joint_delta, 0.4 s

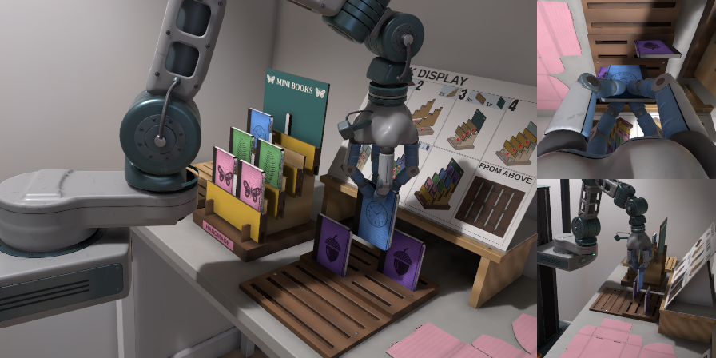R joints 18 4 7 111 -6 56 -71, 568 -165 200, 13 1 -99, 58 81 9, 12, tips 0 -16 156, 16 0 156, 0 15 156, -15 0 156. Torso joints 592. Base. Camera 2 -690 492, 50 79 -36, 86 -51 8

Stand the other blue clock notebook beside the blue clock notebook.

R453485387474494641574488t500510495i484500491m500486492r517500490 B500500500
